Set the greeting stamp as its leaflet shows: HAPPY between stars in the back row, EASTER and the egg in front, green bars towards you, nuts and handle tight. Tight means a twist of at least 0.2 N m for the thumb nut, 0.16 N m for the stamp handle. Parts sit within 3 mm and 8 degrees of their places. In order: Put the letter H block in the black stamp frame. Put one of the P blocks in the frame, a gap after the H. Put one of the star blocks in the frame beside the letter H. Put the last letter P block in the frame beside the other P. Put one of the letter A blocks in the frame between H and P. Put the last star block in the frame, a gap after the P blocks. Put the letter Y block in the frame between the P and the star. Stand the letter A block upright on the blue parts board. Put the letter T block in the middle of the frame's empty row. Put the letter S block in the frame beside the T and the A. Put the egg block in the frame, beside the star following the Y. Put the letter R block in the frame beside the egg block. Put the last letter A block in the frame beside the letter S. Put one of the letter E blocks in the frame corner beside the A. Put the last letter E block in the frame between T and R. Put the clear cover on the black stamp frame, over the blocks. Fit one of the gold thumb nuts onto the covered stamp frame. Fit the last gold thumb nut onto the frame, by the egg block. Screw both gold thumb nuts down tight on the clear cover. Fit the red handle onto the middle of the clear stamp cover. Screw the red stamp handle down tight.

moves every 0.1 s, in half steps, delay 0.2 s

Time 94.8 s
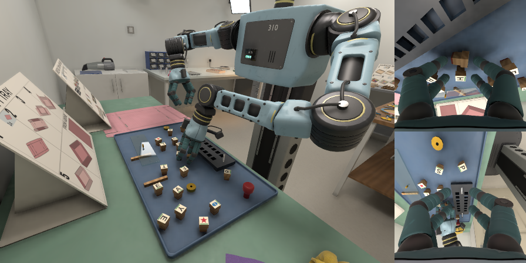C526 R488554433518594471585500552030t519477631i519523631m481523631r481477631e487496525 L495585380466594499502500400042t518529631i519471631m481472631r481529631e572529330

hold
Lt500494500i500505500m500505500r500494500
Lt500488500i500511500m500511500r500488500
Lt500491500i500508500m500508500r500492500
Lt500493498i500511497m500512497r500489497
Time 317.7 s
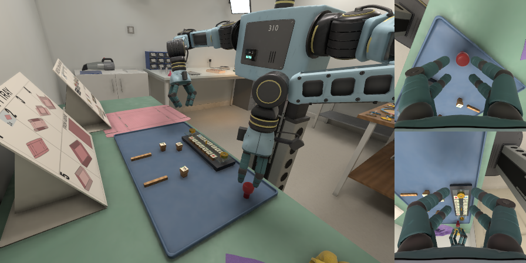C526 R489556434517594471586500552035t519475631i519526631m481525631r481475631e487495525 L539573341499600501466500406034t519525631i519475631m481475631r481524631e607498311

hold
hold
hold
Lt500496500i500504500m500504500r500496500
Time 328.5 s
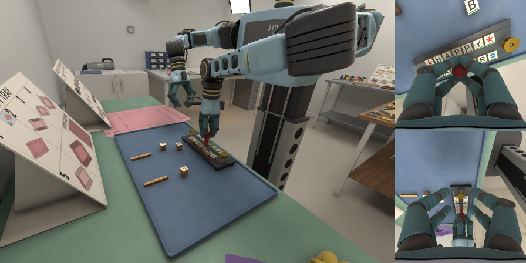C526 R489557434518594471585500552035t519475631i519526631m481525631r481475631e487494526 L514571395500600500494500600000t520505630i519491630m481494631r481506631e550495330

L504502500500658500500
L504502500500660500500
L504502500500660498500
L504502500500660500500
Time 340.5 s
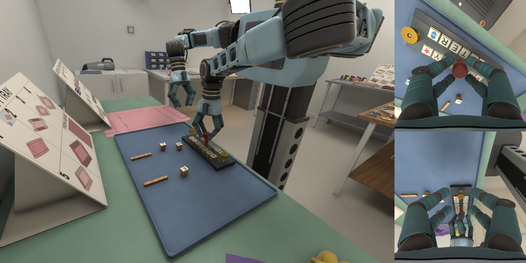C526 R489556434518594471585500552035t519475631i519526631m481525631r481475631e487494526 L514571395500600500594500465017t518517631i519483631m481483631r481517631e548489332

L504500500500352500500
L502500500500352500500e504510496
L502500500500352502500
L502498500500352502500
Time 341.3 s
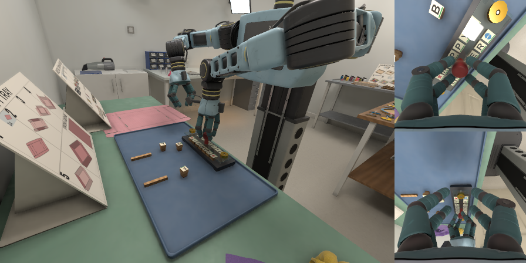C526 R489556434518594471585500552035t519475631i519526631m481525631r481475631e487495526 L514571395500600500533500594017t518517631i519483631m481483631r481517631e549494331

L502500500500352502500
L502500500500352502500
L502500500500352502500
L502500500500352500500
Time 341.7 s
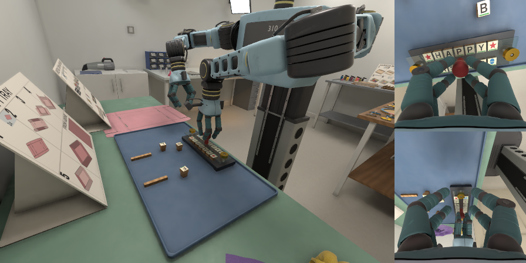C526 R489556434518594471585500552035t519475631i519526631m481525631r481475631e487495526 L514571395500600500454500589017t518517631i519483631m481483631r481517631e550497330

L504500500500352500500e506518499
L502498500500352500500
L504500500500352500500
L502500500500352500500
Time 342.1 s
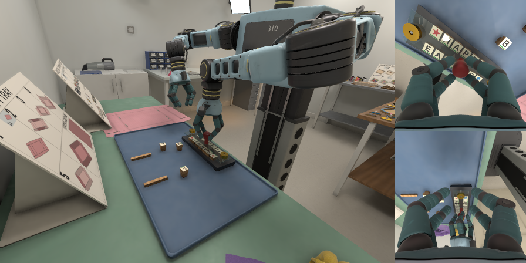C526 R489556434518594471585500552035t519475631i519526631m481525631r481475631e487495526 L514572395500600500404500528017t518517631i519483631m481483631r481517631e552501330

L502500500500352500500
L502500498500352500500
L502498498500352502500
L504500500500352502500e508524501
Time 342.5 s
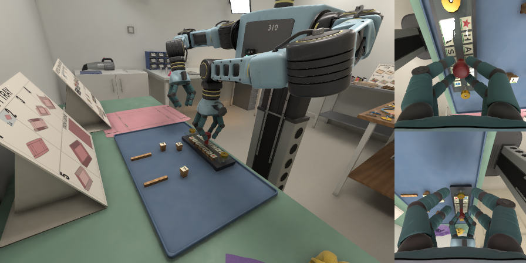C526 R489556434518594471585500552035t519475631i519526631m481525631r481475631e487494526 L514572395500600500413500450017t518517631i519483631m481483631r481517631e553504330

L504498500500354500500
L502500500500364500500
L502498500500384500500
L502500500500420500500
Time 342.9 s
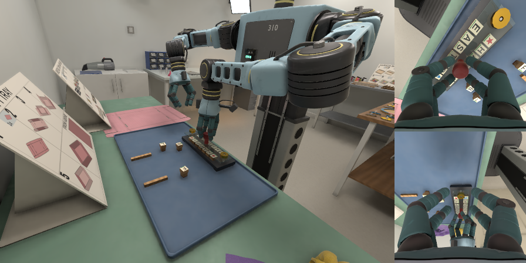C526 R489556434518594471585500552035t519475631i519526631m481525631r481475631e487494526 L514572395500600500476500403017t518517631i519483631m481483631r481517631e554508330

hold
hold
hold
hold
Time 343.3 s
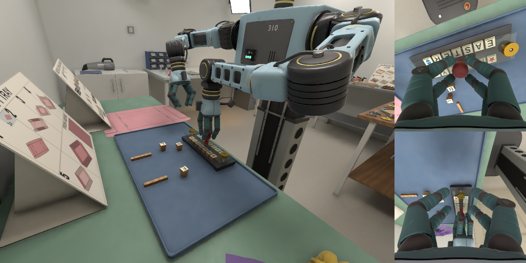C526 R489556434518594471585500552035t519475631i519526631m481525631r481475631e487494526 L514571395500600499527499404017t518517631i519483631m481483631r481517631e555511331

hold
Lt500494500i500505500m500504500r500496500
hold
Lt500494500m500504500r500495500
Lt500494499i500505500m500504500r500495500
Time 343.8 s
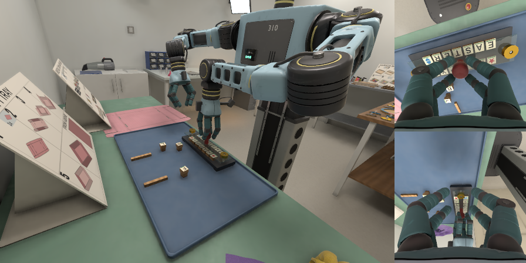C526 R489556434518594471585500552035t519475631i519526631m481525631r481475631e487494526 L514572395500600500529499404016t518516631i519484631m481484631r481516631e555512331

Lt500494500i500505500m500504500r500495500
Lt500496500i500505500m500502500r500501500
Lt500501500i500505500m500499500r500501500
Li500505500
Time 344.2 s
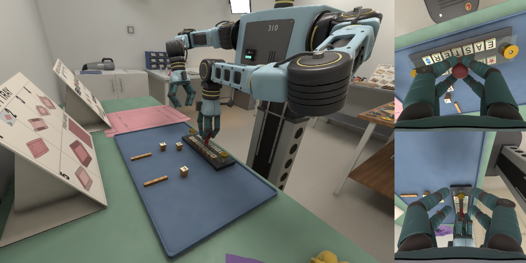C526 R489556434518594471585500552035t519475631i519526631m481525631r481475631e487494526 L514572395500600500529499404003t518509631i519490631m481488631r481512631e555512331

Lt500495498i500504498m500506498r500493498
L502500498500504502500t500491497i500508496m500511496r500488496
L502500498500512502500
L502500500500526500500
L504498500500542500500i500508496
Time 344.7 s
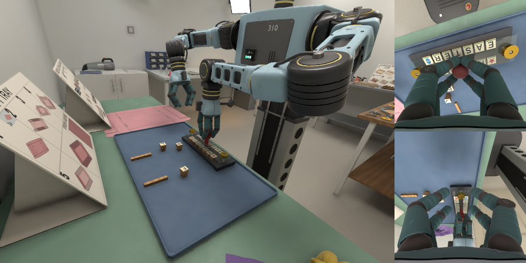C526 R489556434518594471585500552035t519475631i519526631m481525631r481475631e487494526 L514572395500600500529500404000t519506631i519493631m481489631r481511631e555512331

L504500500500578500500
L504500500500614500500m500508497
L504498500500640500500t499494497i500510495r500491496
L504498500500652500500t499493497i500511495m500510496r500490495e488468499
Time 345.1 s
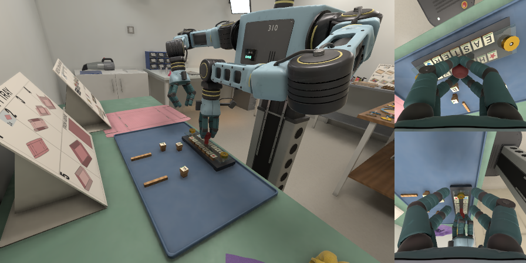C526 R489556434518594471585500552035t519475631i519526631m481525631r481475631e487494526 L514572395500600500508500400000t519505631i519492631m481491630r481509631e555510330

L504498500500656500500i500512494m500510495r500488494
L504498500500658500500t499492496m500511495
L504498500500658500500r500488495
L504498500500658500500i500512494
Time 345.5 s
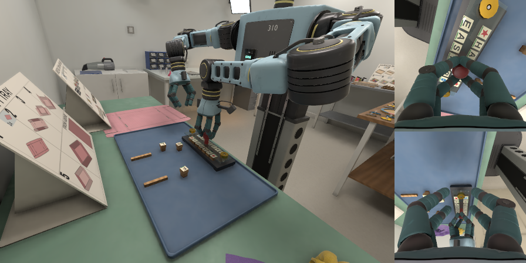C526 R489556434518594471585500552035t519475631i519526631m481525631r481475631e487494526 L514572395500600500435500424000t519505630i519493631m481492630r481509630e553506330

L504498500500658500500
L504498500500658500500e490468501
L504498500500658500500
L504498500500658500500
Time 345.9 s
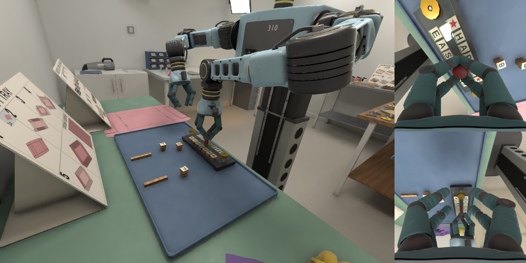C526 R489556434518594471585500552035t519475631i519526631m481525631r481475631e487494526 L514572395500600500400500500000t519505630i519493631m481493630r481508630e552502330

L504498502500658500500
L504498502500660500500
L504498502500660500500
L504498502500658500500
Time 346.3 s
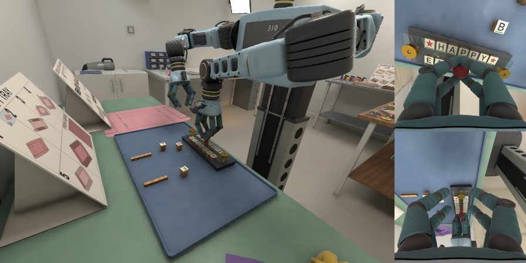C526 R489557434518594471585500552035t519475631i519526631m481525631r481475631e487494526 L514572395500600500435500576000t519504630i519493631m481493630r481508630e551498330

L504498500500658500500
L504498500500658500500
L504498500500660500500
L504498500500660500500
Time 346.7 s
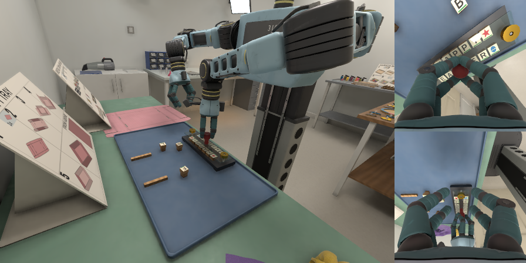C526 R489556434518594471585500552035t519475631i519526631m481525631r481475631e487494526 L514572395500600499515501599000t519504630i519492631m481493630r481508630e550495331

L504498500500658500500e494478505
L504498500500658500500
L504498500500658498500
L504498500500656498500
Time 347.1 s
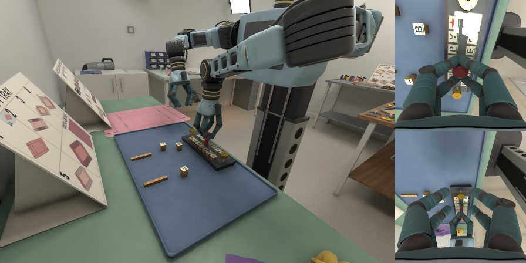C526 R489556434518594471585500552035t519475631i519526631m481525631r481475631e487494526 L514572395500600499585501552000t519504630i519492631m481493630r481508630e549492331

L504498500500644498500
L504498500500626500500
L504498500500586500500
L504498500500548500500
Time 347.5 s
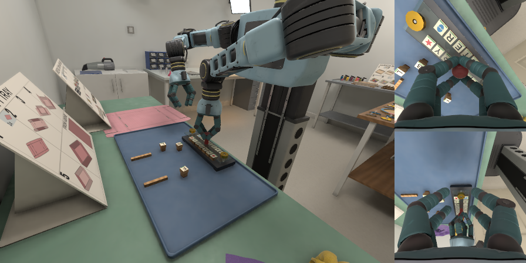C526 R489556434518594471585500552035t519475631i519526631m481525631r481475631e487494526 L514572395500600500596500471000t519504630i519492631m481493630r481507630e548489332

hold
hold
hold
hold
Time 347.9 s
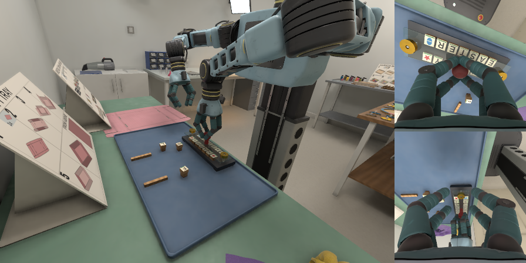C526 R489556434518594471585500552035t519475631i519526631m481525631r481475631e487494526 L514572395500600500578500438000t519504630i519492631m481493630r481507630e548488332

Lt499493497
Lt499498498i500508496m500505497r500494497
Lt499506500i500499499m500497500r500503499
Lt499512501i500492500m500492501r500508501
Lt499512501i500491500m500491501r500509501
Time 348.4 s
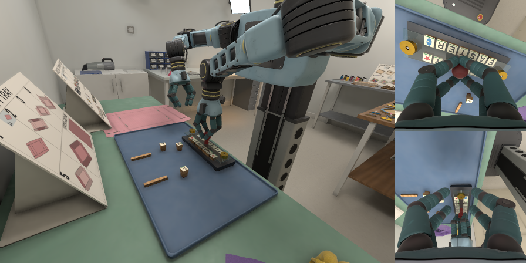C526 R489556434518594471585500552035t519475631i519526631m481525631r481475631e487494526 L514572395500600500578500437000t519505630i519492631m481492630r481508630e548488332

Lt499510501i500491501m500491501r500509501
Lt500504501m500493501r500505501
Lt500501500i500499500m500498500r500502500
L502500500500498500500t500499500m500501500
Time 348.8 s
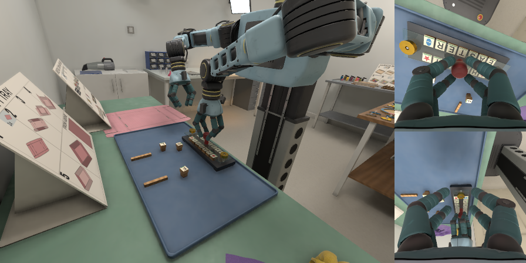C526 R489556434518594471585500552035t519475631i519526631m481525631r481475631e487494526 L514572395500600500578500437018t518517631i519483631m481483631r481516631e548488332

L502500500500484500500i500501500r500499500
L504500500500464502500
L502498500500428502500
L502498500500394502500
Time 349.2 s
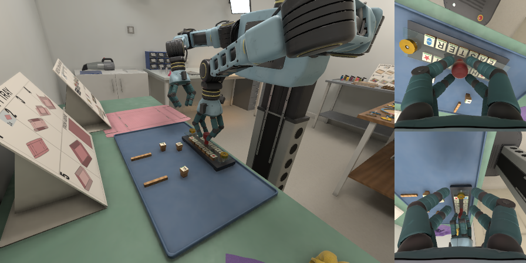C526 R489556434518594471585500552035t519475631i519526631m481525631r481475631e487494526 L514572395500600500581499441018t518517631i519483631m481483631r481517631e548488332

L502498500500370500500
L504500500500358500500e504510496
L504500500500354500500
L504500500500352502500
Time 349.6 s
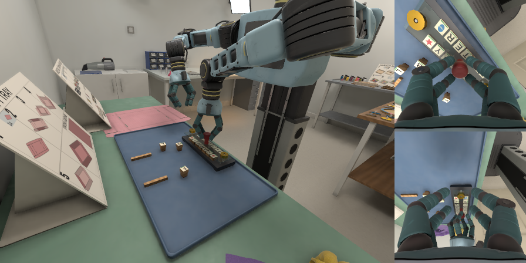C526 R489556434518594471585500552035t519475631i519526631m481525631r481475631e487494526 L514572395500600499600500492017t518517631i519483631m481483631r481517631e548490332

L502500500500352502500
L502500498500352502500
L502500498500352502500
L502498500502352500500
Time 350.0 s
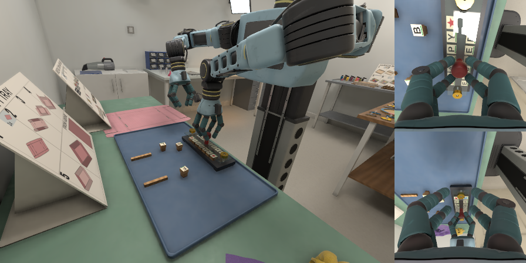C526 R489556434518594471585500552035t519475631i519526631m481525631r481475631e487494526 L514572395500600499575500567017t518517631i519483631m481483631r481517631e549492331

L502498500500352500500e504514498
L504500500500352500500
L504500500500352502500
L502500500500352502500
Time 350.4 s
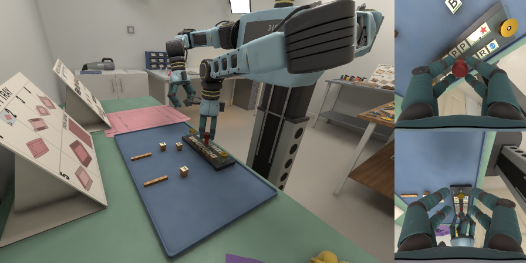C526 R489556434518594471585500552035t519475631i519526631m481525631r481475631e487494526 L514572395500600500503500600017t518517631i519483631m481483631r481517631e550495331

L502500500500352500500
L502500500500352500500
L502498500500352500500
L504498500500352500500e506520499
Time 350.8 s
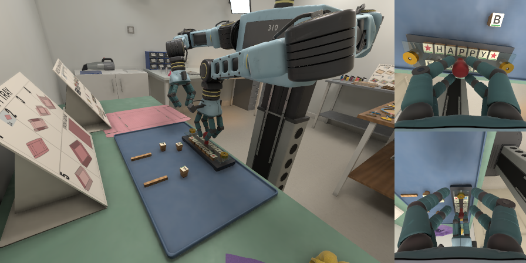C526 R489556434518594471585500552035t519475631i519526631m481525631r481475631e487494526 L514572395500600500430500571017t518517631i519483631m481483631r481517631e551498330

L504498500500352500500
L504500500500352500500
L502500500500352500500
L502500500500352500500
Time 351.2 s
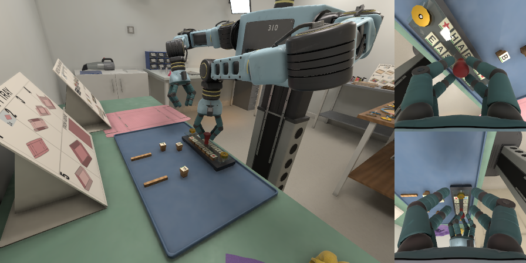C526 R489556434518594471585500552035t519475631i519526631m481525631r481475631e487494526 L514572395500600500400500498017t518517631i519483631m481483631r481517631e552501330

L502500498500352500500e506522501
L502500498500352500500
L504500500500352500500
L502500500500354500500
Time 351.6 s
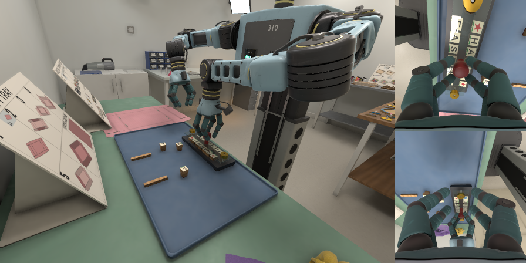C526 R489556434518594471585500552035t519475631i519526631m481525631r481475631e487494526 L514572395500600500432500426017t518517631i519483631m481483631r481517631e553505330

L502500500500366500500
L502500500500384502500
L504500500500420500500
hold
